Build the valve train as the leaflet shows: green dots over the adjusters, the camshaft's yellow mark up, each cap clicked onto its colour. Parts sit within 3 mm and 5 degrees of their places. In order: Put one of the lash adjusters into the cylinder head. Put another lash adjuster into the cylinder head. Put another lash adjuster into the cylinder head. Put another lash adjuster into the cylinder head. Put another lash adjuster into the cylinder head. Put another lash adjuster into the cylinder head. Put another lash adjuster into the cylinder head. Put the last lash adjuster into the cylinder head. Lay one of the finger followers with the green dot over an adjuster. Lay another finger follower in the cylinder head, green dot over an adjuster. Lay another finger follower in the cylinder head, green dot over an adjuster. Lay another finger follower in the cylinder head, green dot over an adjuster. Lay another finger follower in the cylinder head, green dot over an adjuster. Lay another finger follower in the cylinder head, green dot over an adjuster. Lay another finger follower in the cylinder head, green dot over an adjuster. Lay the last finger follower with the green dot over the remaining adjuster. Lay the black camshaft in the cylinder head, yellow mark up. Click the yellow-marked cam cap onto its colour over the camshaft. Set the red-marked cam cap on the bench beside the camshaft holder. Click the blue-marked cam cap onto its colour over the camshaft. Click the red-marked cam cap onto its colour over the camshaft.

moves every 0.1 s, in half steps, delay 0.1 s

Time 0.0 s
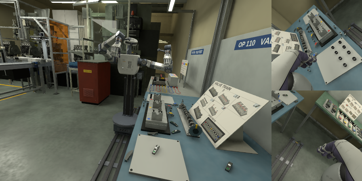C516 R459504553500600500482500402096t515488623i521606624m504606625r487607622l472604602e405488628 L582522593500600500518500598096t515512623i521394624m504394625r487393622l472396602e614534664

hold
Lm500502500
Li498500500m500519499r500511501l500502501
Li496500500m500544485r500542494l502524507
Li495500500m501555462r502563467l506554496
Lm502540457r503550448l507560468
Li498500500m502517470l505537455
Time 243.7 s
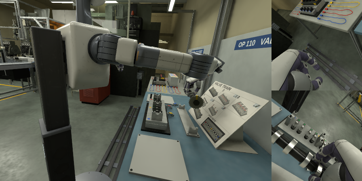C516 R591549437501600500402501517015t514531624i525562626m505561625r490542556l478542551e562503378 L461539577500600500448500415000t516452621i521420625m506457574r490460566l478461559e366499539

R468380505
R462382506m500489494
R453384507e499450487 Le501500502
R446390506e498446485 Le501500502
R433400509e496454481
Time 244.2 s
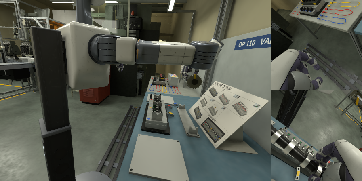C516 R582522439501600500402501517016t514531624i525562626m505562625r490543556l478542551e562490374 L461539577500600500448500415000t516452621i521420625m506457574r490460566l478461559e366499539

R419412513501500502500t504524491e496466486
R407434515e497476483
R398456516e498486480
R395482515
R397512514
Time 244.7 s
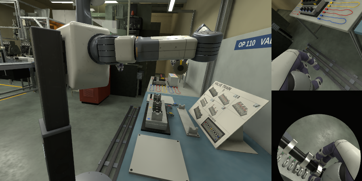C516 R561510443501600500401501517015t514531624i525562626m505561625r490543556l478542551e561486370 L461539577500600500448500415000t516452621i521420625m506457574r490460566l478461559e366498538

R412544512
R430566511
R450584509e500538484
R462594506
R474596504
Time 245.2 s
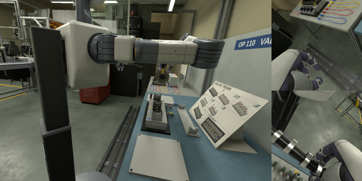C516 R546528445501600499402501517016t514531624i525562626m505562625r490543556l478542551e561494366 L461539577500600500448500415000t516452621i521420625m506457574r490460566l478461559e366498538

R480596502
R487588501
R489578502
R493564500
R495550499e498520501
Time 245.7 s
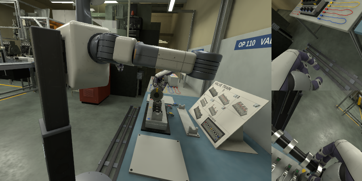C516 R543551446500600500402500517016t514531624i525562626m505562625r490543556l478542551e561504365 L461539577500600500448500415000t516452621i521420625m506457574r490460566l478461559e366498538

R495534499e499512498
R497518499e500504500
R496506500e500500500
R497498499
hold
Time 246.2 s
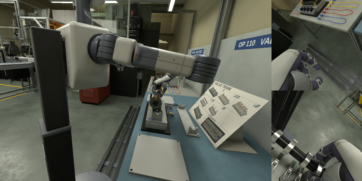C516 R543559446500600500402500517016t514531624i525563626m505562625r490543556l478542551e560506365 L461539577500600500448500415000t516452621i521420625m506457574r490460566l478461559e366499539

R497488499
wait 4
R495484499
hold
R495484499
hold
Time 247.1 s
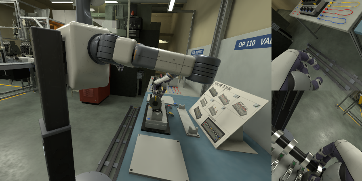C516 R542559446500600500402500517016t514531624i525562626m505562625r490543556l478542551e560506365 L461539577500600500448500415000t516452621i521420625m506457574r490460566l478461559e366499539

hold
R499490498503494501500
R500494496505490501500
R501496495508486502500
R501496495508486502500
R501496497
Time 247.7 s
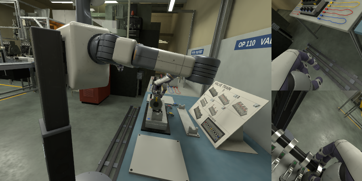C516 R543560445499600503401499511016t515531624i525563626m505562625r490543556l478542551e560507365 L461539577500600500448500415000t516452621i521420625m506457574r490460566l478461559e366499539

R499498498
R497508499
R497516499
R496524498
R497522499
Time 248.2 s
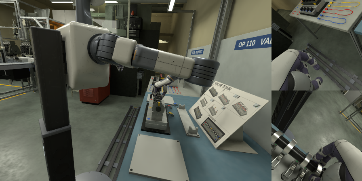C516 R543565445498600505400498508016t515531624i525563626m505561625r490543556l478542551e560509365 L461539577500600500448500415000t516452621i521420625m506457574r490460566l478461559e366499539

R497520499
R497514499
R497512499e499504503
R496510498e500502504
R497508499e500502504
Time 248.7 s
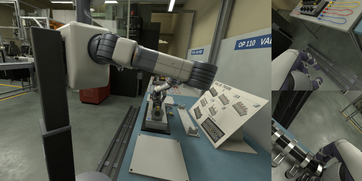C516 R543571445498600504400498508016t515531624i525563626m505561625r490543556l478542551e560512366 L461539577500600500448500415000t516452621i521420625m506457574r490460566l478461559e366499539

R497504499e500502500
R497502499e500500500
R497504499t504526490e500500500
Rt504527489i496485494m500489495e500500500
Ri496484494
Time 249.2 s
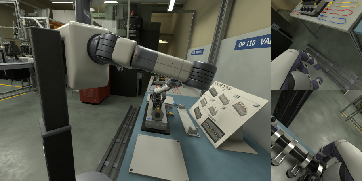C516 R543573445498600505400498508014t514532624i525561625m505560624r490543556l478542551e559512366 L460539577500600500448500415000t516452621i521420625m506457574r490460566l478461559e366499539

Rt504528488m501489495
Rm501489495
hold
R497510499t502515495i498492497m500494497
R497508499t499500500i499500500m499500500
R499504498t500498500i500502500m500502500
R499496498t500496500i500505500m500505501
R499484498t500490500i500511500m500512501r500499502l500499501
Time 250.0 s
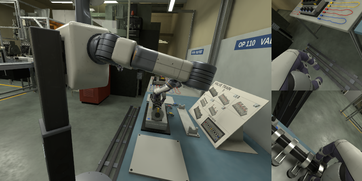C516 R543574445498600505400498508017t515530624i525563626m505561624r490543556l478542551e559512366 L460539577500600500448500415000t516452621i521420625m506457574r490460566l478461559e366499539

R499468498t500486500i499514499m501517500r500497503l501498505
R499456498t500491500m501513500r500498506l500499504
R500454500i499504500m501504500r500499504l501498504
R500456500t500500501i499499501l500499504
R500464500m500498501r500500502l501499504
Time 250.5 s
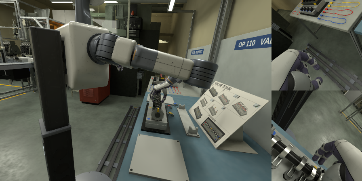C516 R543565445499600505400498508045t515517624i524577625m506577625r490540561l478539556e560509365 L460539577500600500448500415000t516452621i521420625m506457574r490460566l478461559e366499539

R500476500r500500502
R500488500r500500502
Rr500500502
Rr500500502
Rr500500502
hold
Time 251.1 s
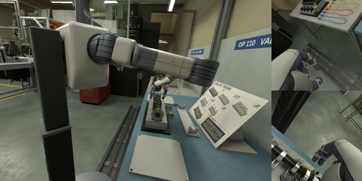C516 R543561445499600505400498508043t515518625i524575626m506576626r490540566l479539559e560508365 L460539577500600500448500415000t516452621i521420625m506457574r490460566l478461559e366499539

hold
R502502499
R503502501
R503502501
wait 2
R500500500i500501500m500499500
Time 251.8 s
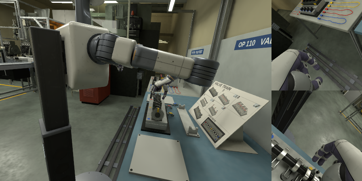C516 R543562445499600505400498508043t515518625i524575626m506576626r490540566l479539559e560508365 L460539577500600500448500415000t516452621i521420625m506457574r490460566l478461559e366499539

Rt501494500i499508501m500492497
Rt500484501i496519501m499475479
Rt500475499i493524499m500472463
Rt500477498i494521497m501480459
Rt500485497i495511497m501493475
Rm500499488
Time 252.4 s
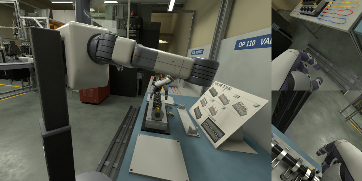C516 R543562445499600505400498508068t515491624i517604625m506544583r490540566l479539559e560508365 L460539577500600500448500415000t516452621i521420625m506457574r490460566l478461559e366499539

Rm500499494
Ri500501500
Rt500504501i500498501
R503496501500502500500t500518502i500488502m500500499
R505490501498506501500e502488499
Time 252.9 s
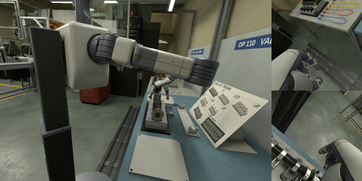C516 R543562445499600505400498508070t515488623i515605624m506543575r490540566l479539559e560508365 L460539577500600500448500415000t516452621i521420625m506457574r490460566l478461559e366499539

R515488505497514502500t500513500i500487500
R526488508495522503500t500510500i500490500
R539494512493532504500t500513500i500490500
R548498514491540505500t500513500i500489500
R556504516491550508500t500510500i500490500
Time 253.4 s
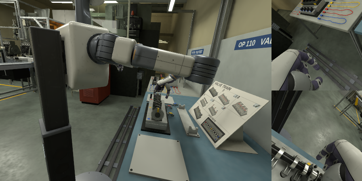C516 R549559447497600501403497525034t515514625i515583626m506543574r490540566l479539559e560507365 L460539577500600500448500415000t516452621i521420625m506457574r490460566l478461559e366499539

R559510517492556510500t500509500i500488500
R559516517490562511500t501503499i501494499
R556522516491564512500t500499500i500497500e497504488
R552530513494564513500t501505499i501492499e497504483
R548538511494562513500t501519496i502480495m500500497r500501498l500501498
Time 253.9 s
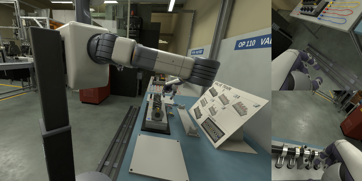C516 R562563450487599497426492567020t515522624i515572626m506543574r490540566l479539559e560508363 L460539577500600500448500415000t516452621i521420625m506457574r490460566l478461559e366499539

R540548509496562514500t500501500i500499500m500501500r500501500l500500501
R533556508496562514500t499496501m500500501r500500501l500500501
R523564503498554513500i498510502m500500502
R514568501499546510500
R504560500501530506500
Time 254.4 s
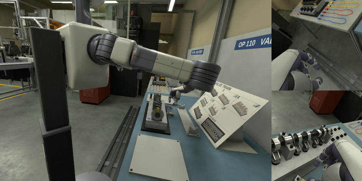C516 R570575452475597503467489594015t515525624i515568625m506543574r490540566l479539560e558514358 L460539577500600500448500415000t516452621i521420625m506457574r490460566l478461559e366499539

R500550500
R500534500
R500522500e500506507
Re500500504
R498502501
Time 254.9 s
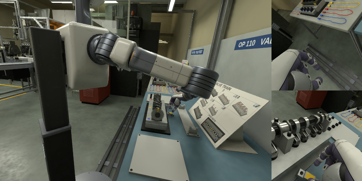C516 R570585453474596506477488597016t515525624i515569625m506543574r490540566l479539560e557517358 L460539577500600500448500415000t516452621i521420625m506457574r490460566l478461559e366499539

hold
hold
R500500500
R500504500
R502514499
R503526501498498501500
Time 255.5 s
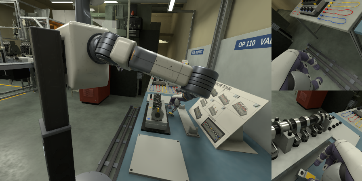C516 R570585453474596506477488597016t515525624i515569625m506543574r490540566l479539560e557517358 L460539577500600500448500415000t516452621i521420625m506457574r490460566l478461559e366499539

R501530502
R500530500
R500524500
R500516500
R500508500
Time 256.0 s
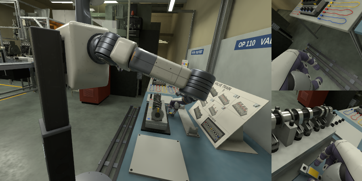C516 R570591453474596505476489596016t515525624i515569625m506543574r490540566l479539560e556520361 L460539577500600500448500415000t516452621i521420625m506457574r490460566l478461559e366499539

R500504500
R500502500
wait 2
Rt500503500i500499500
Rt500506500i500496500
hold
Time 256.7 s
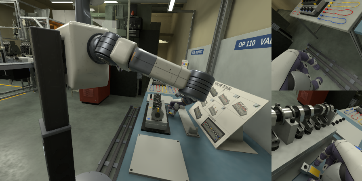C516 R570592453474596505476489596014t515526624i515568625m506543574r490540566l479539560e556521361 L460539577500600500448500415000t516452621i521420625m506457574r490460566l478461559e366499539

Rt500505500i500496500
Rt500504500i500496500
Rt500504500i500496500
Rt500504500i500496500
Rt500499500i500495500
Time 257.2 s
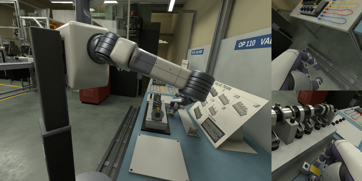C516 R570592453474596505476489596005t515533624i515563625m506543574r490540566l479539560e556521361 L460539577500600500448500415000t516452621i521420625m506457574r490460566l478461559e366499539

Rt501505498i501495498m500500499r500500499
Rt501513496i502488496m500500497r500500497l500500498
Rt502521492i503483493l501500497
R500496500m500500497r500500497
R500488500m500500497r500500497l501501497
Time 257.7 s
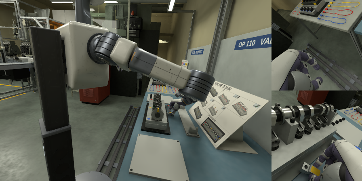C516 R570592453474596505476489596002t515534624i516560625m506544572r490540564l479539558e556521361 L460539577500600500448500415000t516452621i521420625m506457574r490460566l478461559e366499539

R500482500501494497500i503482493m500500497r500500497
R502480499499488494500m500500497r500500497l500500498
R504484500499478491500m500500497r500500497l500500498e508482514
R507488500499470487500e509486523
R512492500500462484500m500500497r500501497l500501498
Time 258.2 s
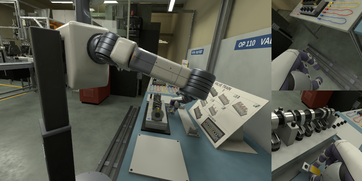C516 R571589452477597502466490594002t515535624i516560625m506544567r490540559l479540554e558518363 L460539577500600500448500415000t516452621i521420625m506457574r490460566l478461559e366499539

R512494500500458481500
R513496499502454480500m500500497l500501498
R514498496504454479500m500501498r499501499
R514500496503458482500
R512502497504464486500
